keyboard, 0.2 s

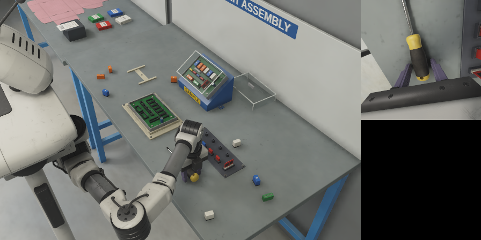R 26 1032 821, 0 100 -1, 84 0 55, 49. Base. Camera 1044, -1 68 74, 100 1 0

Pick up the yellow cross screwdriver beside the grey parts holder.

> x40
